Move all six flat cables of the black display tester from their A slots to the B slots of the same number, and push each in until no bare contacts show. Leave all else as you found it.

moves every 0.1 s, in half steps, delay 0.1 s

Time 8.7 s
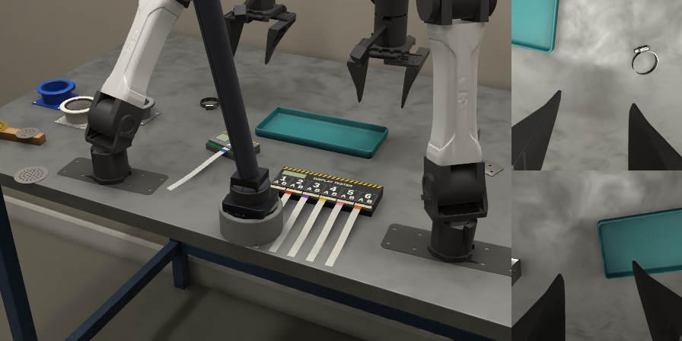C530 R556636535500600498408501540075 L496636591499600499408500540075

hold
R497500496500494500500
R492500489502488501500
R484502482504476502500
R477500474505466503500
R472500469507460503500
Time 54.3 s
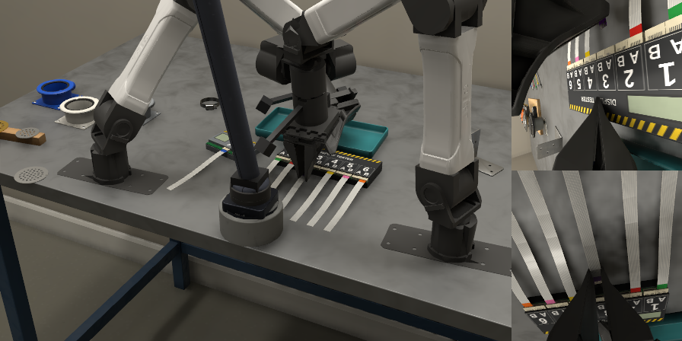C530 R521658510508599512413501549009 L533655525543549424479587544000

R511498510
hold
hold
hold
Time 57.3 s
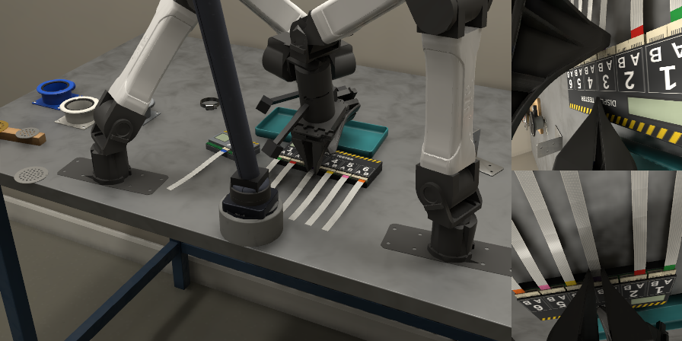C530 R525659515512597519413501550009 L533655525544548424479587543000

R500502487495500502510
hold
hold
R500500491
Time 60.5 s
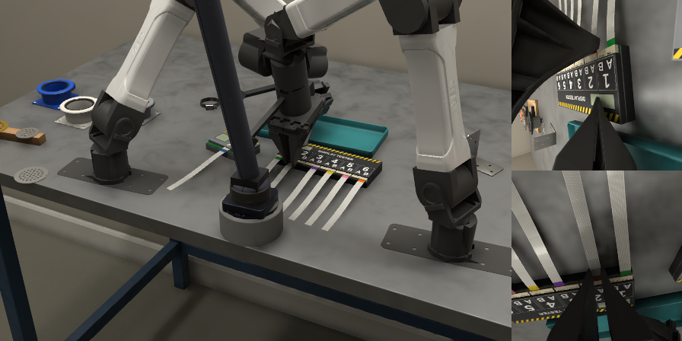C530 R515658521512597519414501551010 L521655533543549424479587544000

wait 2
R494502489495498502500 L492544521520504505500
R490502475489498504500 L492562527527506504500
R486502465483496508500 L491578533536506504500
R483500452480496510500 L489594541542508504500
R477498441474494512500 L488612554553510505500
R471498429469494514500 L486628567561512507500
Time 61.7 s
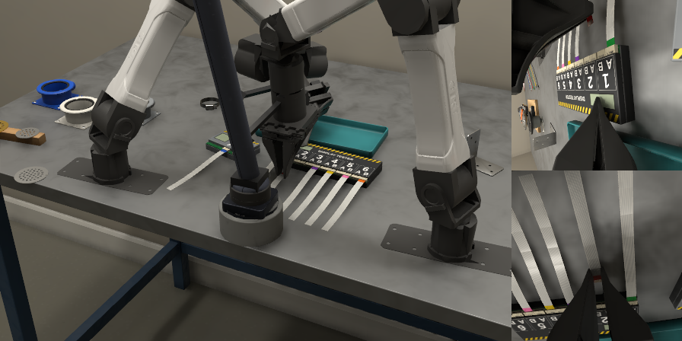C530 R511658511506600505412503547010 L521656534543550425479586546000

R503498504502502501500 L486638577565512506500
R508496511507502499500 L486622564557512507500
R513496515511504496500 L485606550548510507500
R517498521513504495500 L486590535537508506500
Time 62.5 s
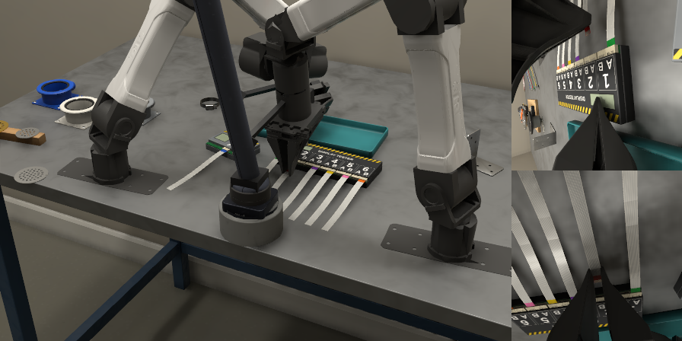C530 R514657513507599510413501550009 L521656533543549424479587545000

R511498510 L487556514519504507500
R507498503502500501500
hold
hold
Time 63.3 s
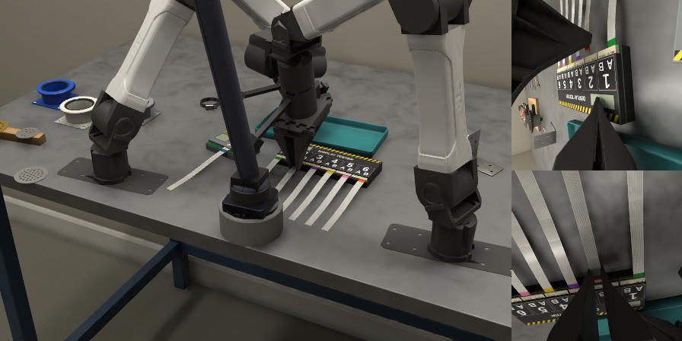C530 R517658517511598517414501550009 L521656533543548424479587544000

R502502501
hold
hold
R504500515507504499500 L483560512520508509500
R508496535516508499500 L476570513523510513500
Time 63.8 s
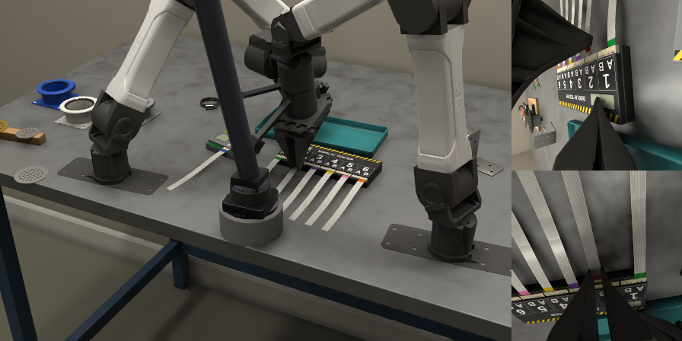C530 R518658517512598518414501550009 L521656533543548424479587544000

R513490561528510498500 L460600519532514522500
R524484591539512492500 L442632524544520529500
R547480617548516483500 L422660530553526538500
R569476641557520474500 L404680535560532546500
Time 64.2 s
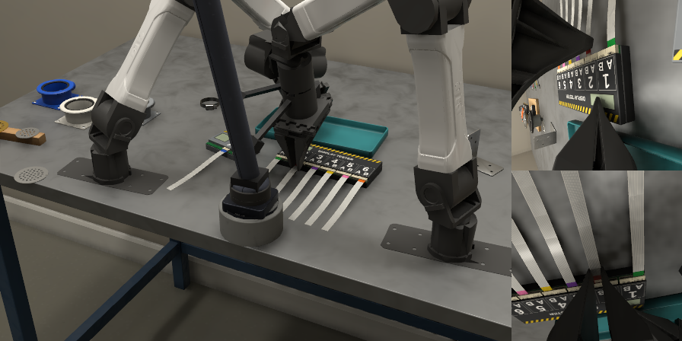C530 R518658519512597519414500551009 L521656533543549424479587544000

R572474642557522474500 L400682535561532549500
L400682535
R562472631556522475500
R559474625555520477500 L404676535558530545500
R548480604546518482500 L419658532554526541500
R537486581535514486500 L436634528546520533500
R526492557524510491500 L451606519535514525500
R514494531513506495500 L467578513525510518500
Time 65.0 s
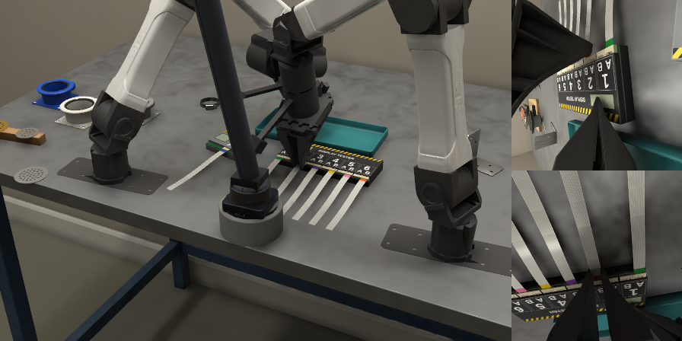C530 R519658520513597520414501551009 L521656533543549424479587545000

R503498508502504501500 L477564516522506510500
R494500489494502504500 L487556518521506508500
R492500485493500506500 L487556518522506506500
R493500486
L488556516
hold
R494500489494500504510
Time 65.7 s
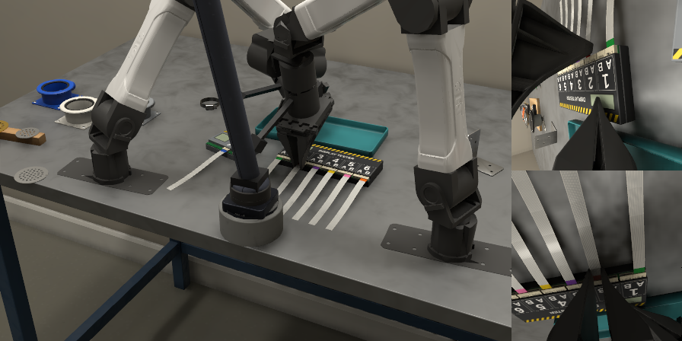C530 R519658519512598519414501550009 L521656533544548424479588543000

hold
hold
hold
R500498496
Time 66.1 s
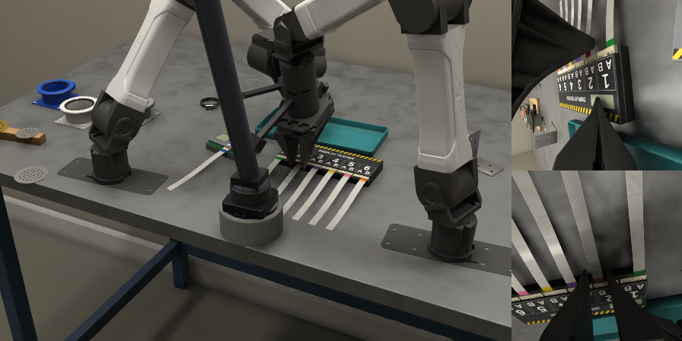C530 R518658518511598517414501550019 L521656533544548424479588543000

R502490501500500500500
R499482506502498501500
R488480512503496499500
R473482516
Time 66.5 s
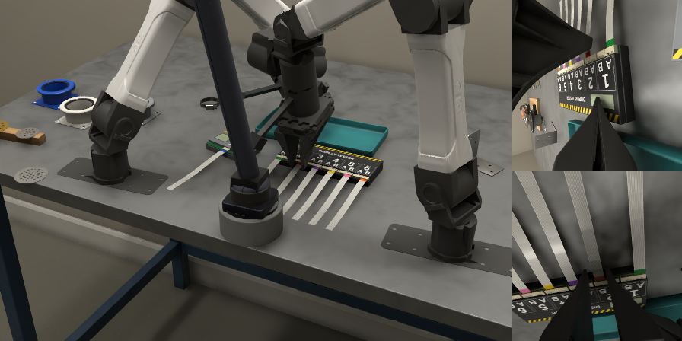C530 R518657518511598517413501550019 L521656533544548424479588543000

R456490523
R446500526
R453510524
R467516518500500500500
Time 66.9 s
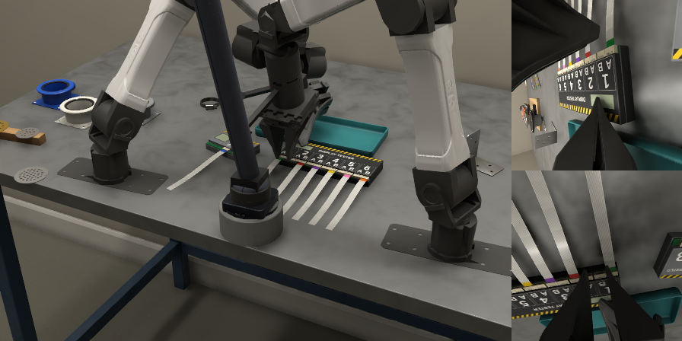C530 R511655522511598518413501549019 L521656533544548424479588543000

R484514510
hold
hold
hold
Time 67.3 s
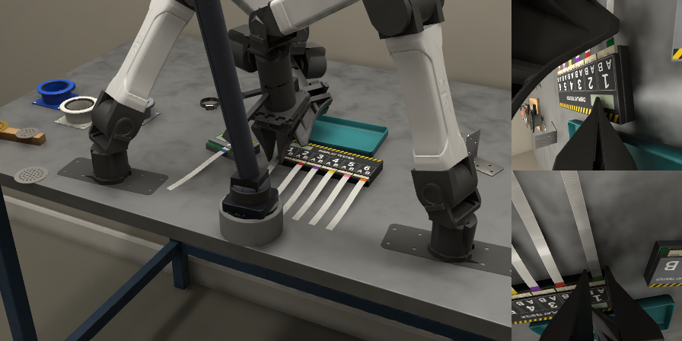C530 R509657524511598518413501549019 L521656533544548424479588543000

R501506507
R505510509501500498500
R505510509
R506510505
hold
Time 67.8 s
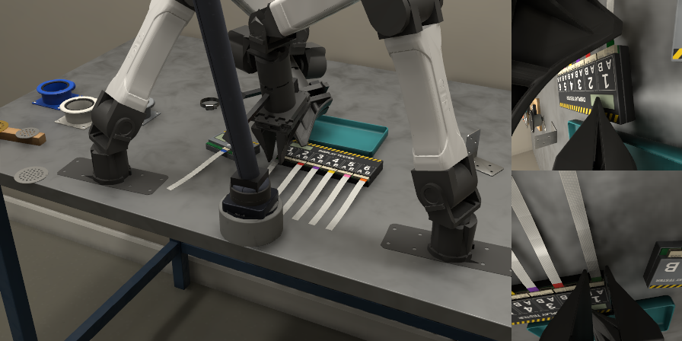C530 R509658525511598518413501549019 L521656533544548424479588543000

R503506504498500499500
R504504502
R504504502498500499480
R501502503
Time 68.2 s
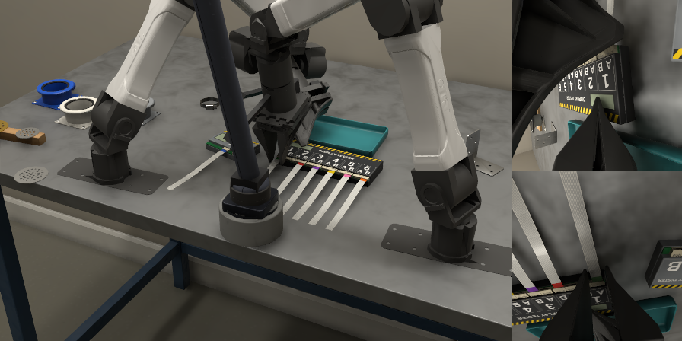C530 R509658525512598517413502549019 L521656533544548424479588543000

hold
hold
hold
hold
R490500475491498505500 L489578532534508507500
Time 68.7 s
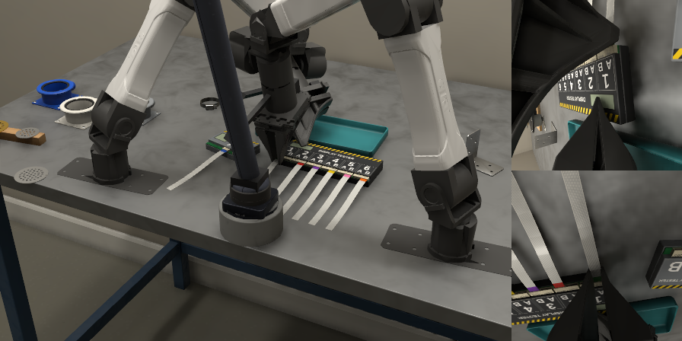C530 R510658525512598517413502549010 L521656533544548424479588543000

R479500450480494510500 L491600547546510506500
R476500438474494512500 L488618558554512508500
R470498426469494514500 L487636571563514507500
R467498416466492515500 L485652584574514508500
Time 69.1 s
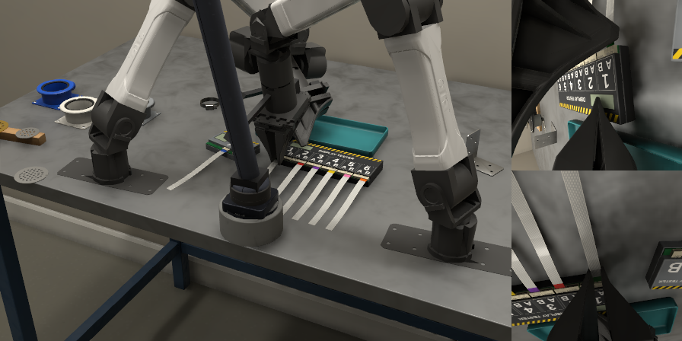C530 R509658523511598516413502548010 L521656534544549424479587544000

R477498427471492511500 L484666594580516509500
R489498457 L484666594580516509500
R498498486 L484660592578516508500
R506500501500502500500 L485644579569514508500
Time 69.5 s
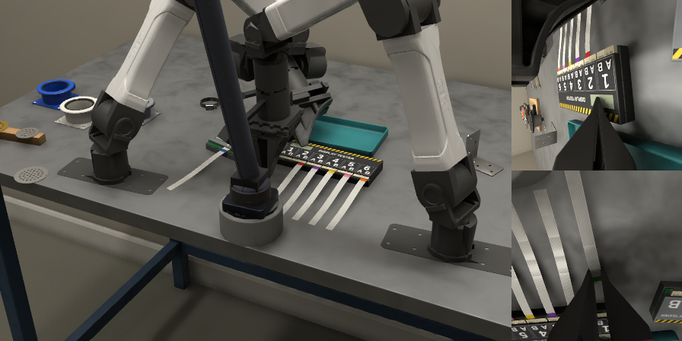C530 R504658512503600500410503544010 L521657534544549425479587545000

R509500509505502498500 L485626566560514508500
R513500515510504498500 L485608550549512508500
R516498523513504495500 L485592537540510508500
R525498536520508494500 L485572526530508507500
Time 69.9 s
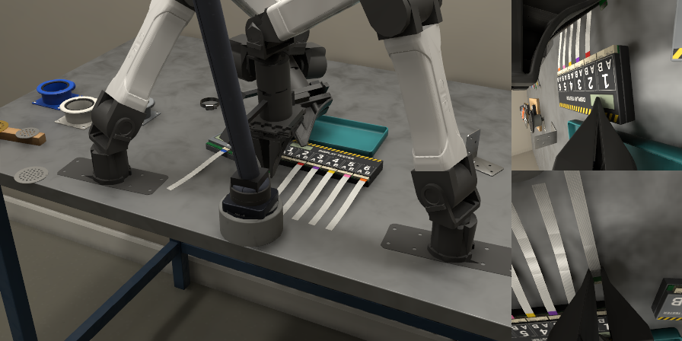C530 R506658514505600503411503546010 L521656534544548424479587544000

R531498548526510492500 L485558517523506508500
R530500540520508494500 L486554516521506508500
R521498525511502496500
hold
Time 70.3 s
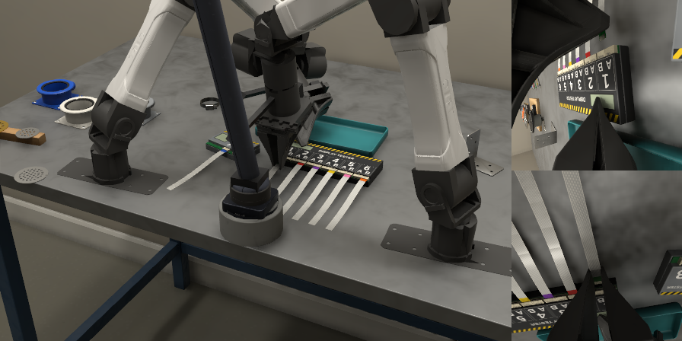C530 R510658521509599515413500550010 L521655533544548424479588543000

hold
hold
R504502502501496498500
R504504502500494496500
R505504503503494495500
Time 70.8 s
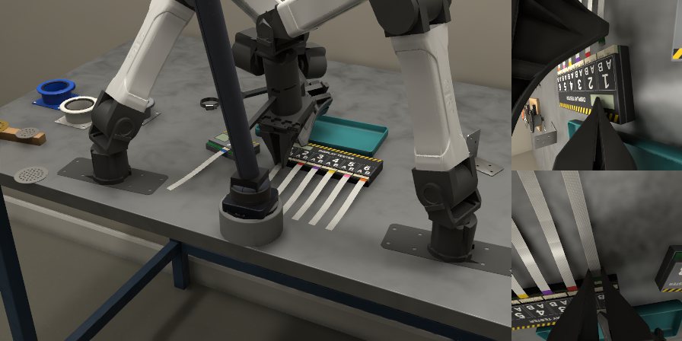C530 R511658521509598515413501549010 L521656533544548424479588543000

R506504505
hold
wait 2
R506500511508504497500 L477574520527510513500
R512496526516508494500 L467594524534512518500
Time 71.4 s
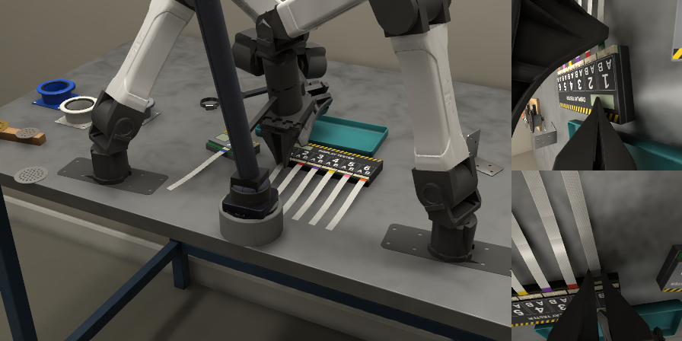C530 R512658521511598516412502547010 L521656533544548424479588543000

R525494549527512490500 L450624532545518526500
R541488577536512484500 L429656538556524535500
R556480610546516477500 L408686545566532544500
R571472637557520474500 L389710552576538551500
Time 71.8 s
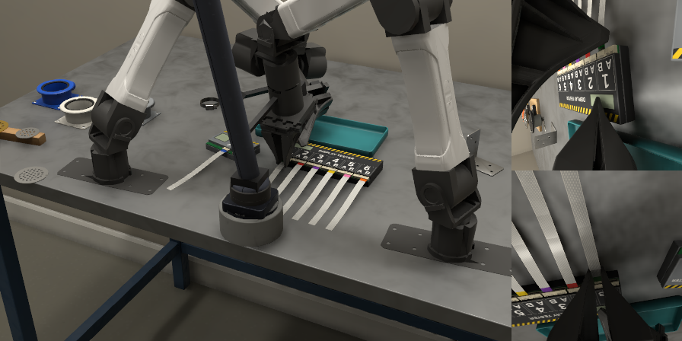C530 R512658523512598518413501550010 L521656533543549424479587544000

R572470640558520476500 L384712554577538554500
L384712554
hold
R562470626 L390704555576536551500
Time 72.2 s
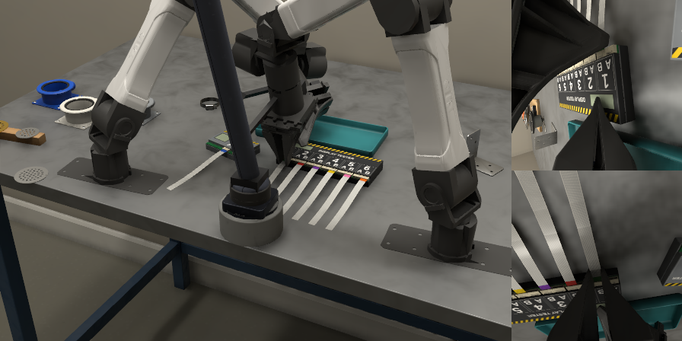C530 R513659524513597521413501549010 L520657533542549424479587545000

R552476606544516481500 L407682547567530545500
R539482582535512487500 L426656540556524535500
R527486559524508491500 L444626534545518528500
R514492535513504495500 L459598525535512521500
R505496509503502499500 L472578522527508513500
R496498489494498504500 L482562520523506508500
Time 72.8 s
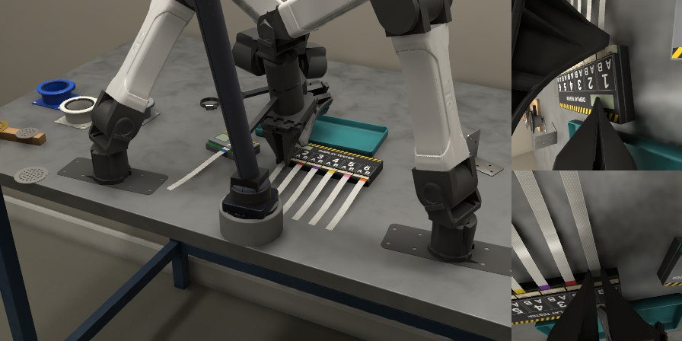C530 R513658523512597519413501549009 L521656534543548424479587544000

R495498487493498506500 L484558519522506506500
R495498487494498504500
hold
hold
R498500490495500502510
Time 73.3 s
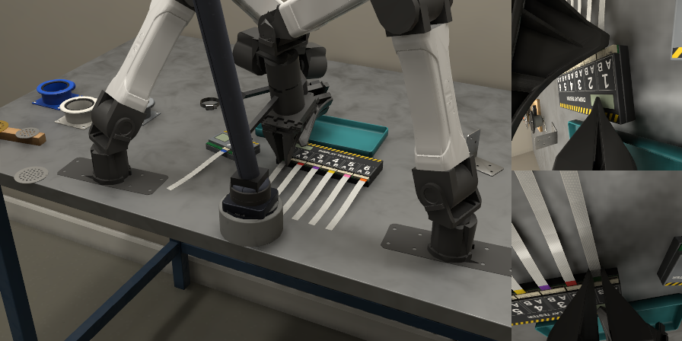C530 R512658523511598518413501549009 L521656534544548424480588544000

hold
hold
hold
R499492497499500502500 L487546514517504506500
R499482502502500501500 L492518507505502503500
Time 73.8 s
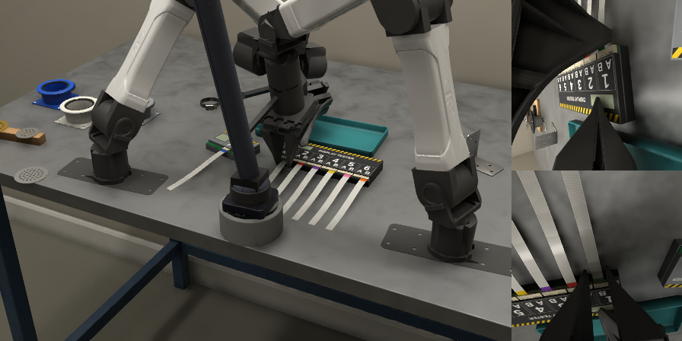C530 R512658522511598517413501549019 L521656534544548424480588544000

R500470504504496502500 L499490506502500501500
R506460507504488502500 L513462510502500501500
R511460505504476502500 L535438521503500499500
R518468504502468501500 L557422529503500499500
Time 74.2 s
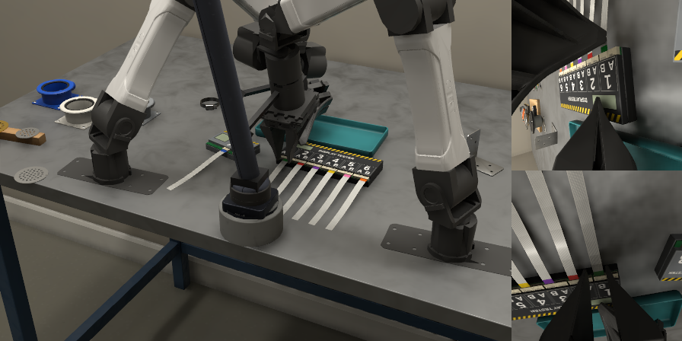C530 R513656522511598518412501548019 L521654533543547423479588542000

R520478505501462503500 L573428532502500501525
R522488504501458503500 L584448533
R523496502501456503500 L587470532501500503540
R522498499501454503500 L587480532500500504527
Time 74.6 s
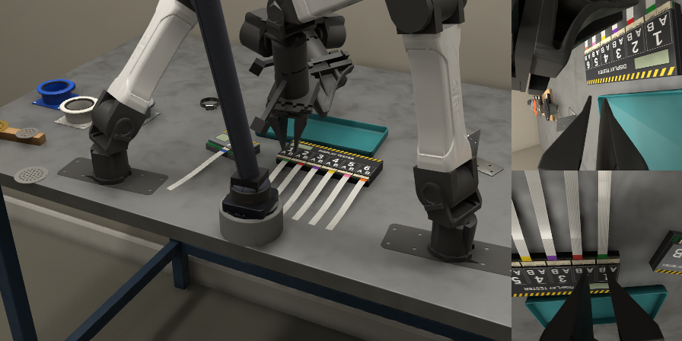C530 R516651523505598520404499528019 L533641539544547424480588543024

R521500499501454503500 L576484527499500502533
R521498499501454503500 L561486520
R522498499501456503500 L539492512
R522498501501456503500
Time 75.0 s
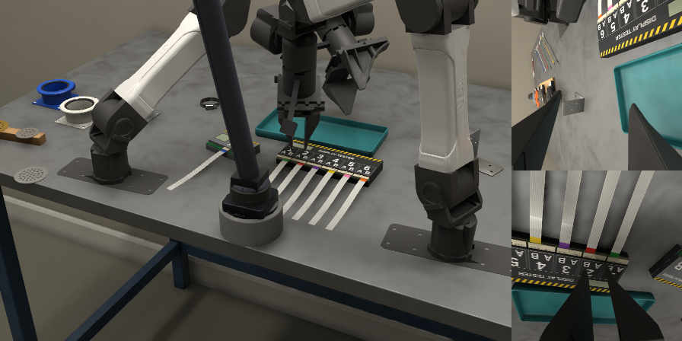C530 R519651523498598521400498501019 L546637544544548424480588544075

R522498501501456503520
R520500500502456501500
R520500500502456501532
R521500499501454503500
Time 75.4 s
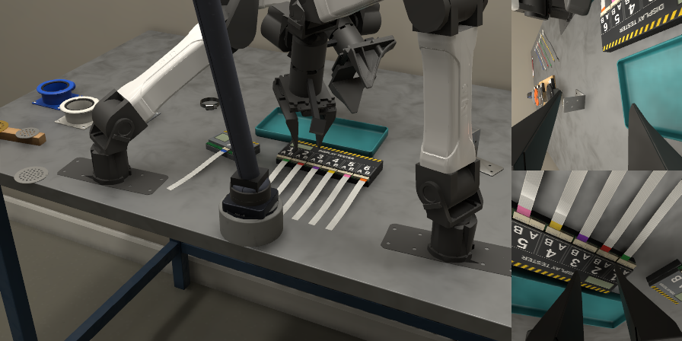C530 R523651523493598520403497478038 L548637545544548424479588543075

R521498499501454503515
R521498499501456503500
R521498499501456503500
R521500497501456503500
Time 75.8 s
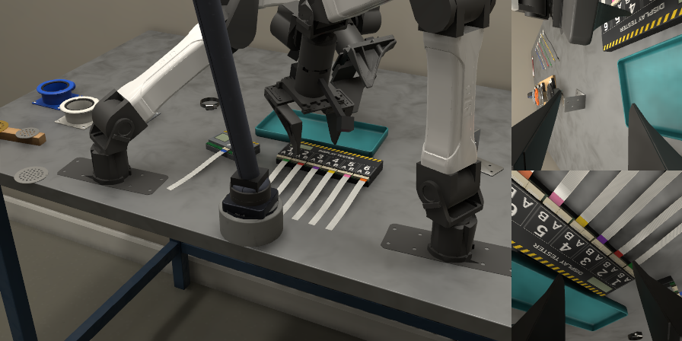C530 R527651523486598517414496450075 L548637545544548424479588543075

R521502497501456503500
R521506499503456504500 L504498497
R519512502503456504500
R517516501501458503500
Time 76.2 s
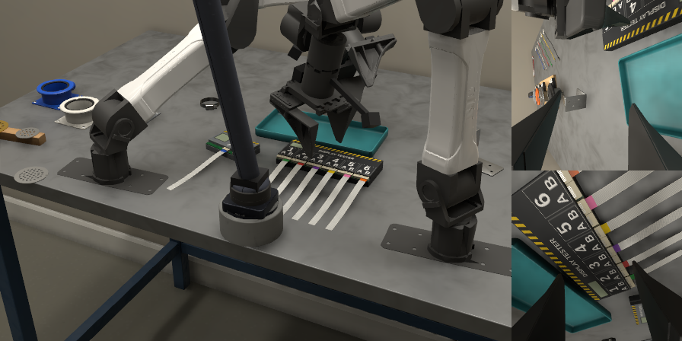C530 R530651522481597513430496429075 L549637545544548424479588543075

R515516501501464503500
R513514501499472502500 L499502497
R509512500499482502500
R504508500500490500500
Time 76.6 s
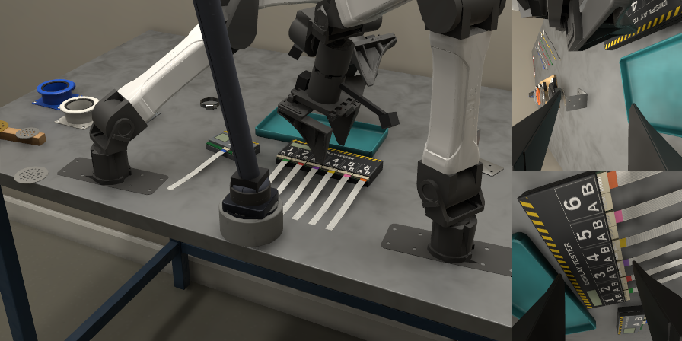C530 R533654522478597508447495415075 L549636545544548424480588543075

hold
hold
R505512503
R507518503499498497500
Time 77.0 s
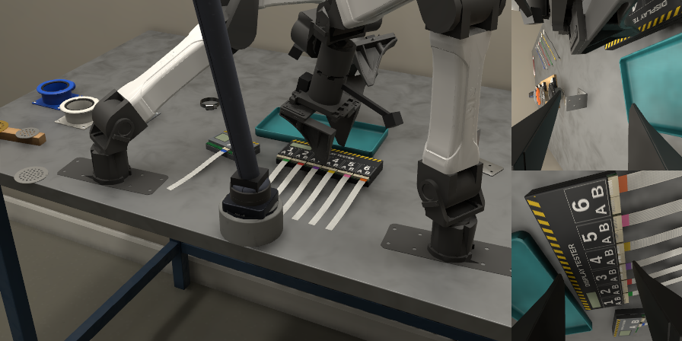C530 R533654523477597508451495413075 L549637545544548424480588543075

R505518503
R502514501
R500516500
R503518499
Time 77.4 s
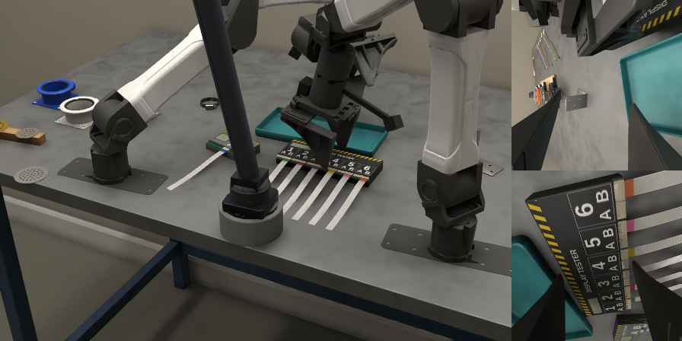C530 R534657523478597507451496413075 L549637545544548424480588543075

R503518499
R503512499500500500460
R501506503500500500460
R500502500500498500490
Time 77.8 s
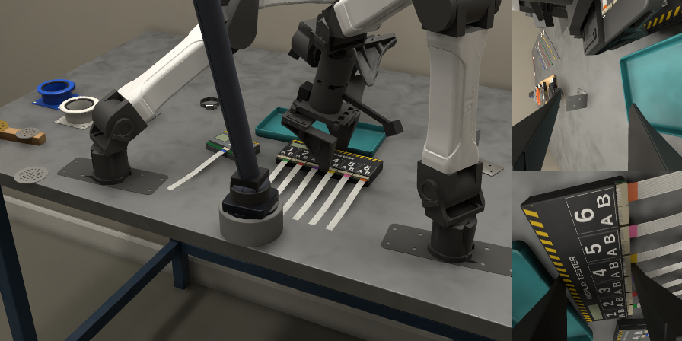C530 R534659523478597507451496413071 L549637545544548424480588543075

R502502501500500500490
R502502501500500500490
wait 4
R498488504502500501500
R499476506504498502500
R510472502504496502500
R518474500504490502500
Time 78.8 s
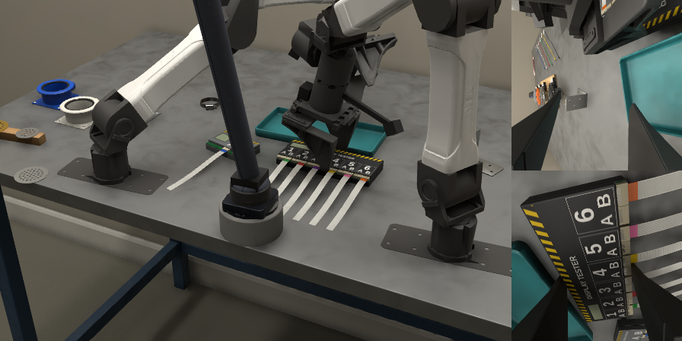C530 R534659523478597507451495413069 L549637545544548424480588543075

R525478494505484504500
R528484482505478504500
R526488464503476504500
R516490448503476504500
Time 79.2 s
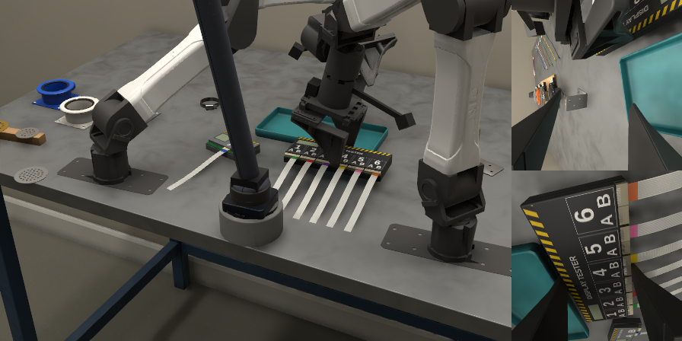C530 R538656521477597506459496409069 L549637545544548424480588543075

R505492438502482501500
R491492430
R478492428504494502500
R473492430505498504500
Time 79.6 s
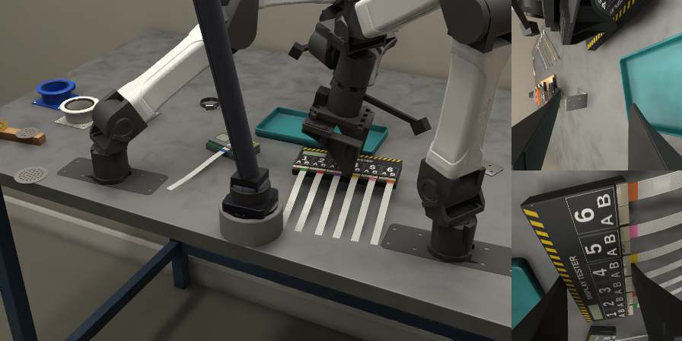C530 R541655512477597503469495405069 L549637545544548424480588543075

R475496440
R481502456
R489510477502500501500
R495516491
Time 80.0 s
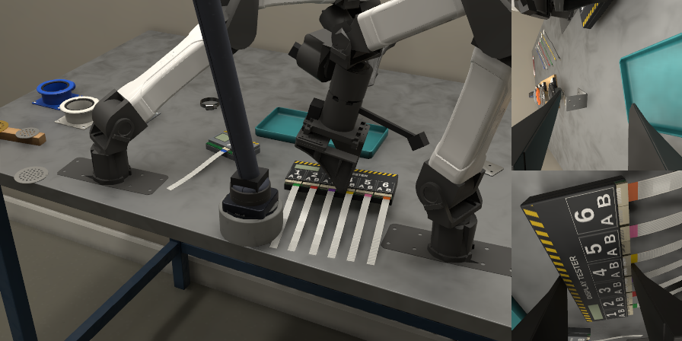C530 R537655500476597503470496405069 L549637545544548424480588543075

R498516499502500501500
R500516500500500500510
R499510502
R499506502
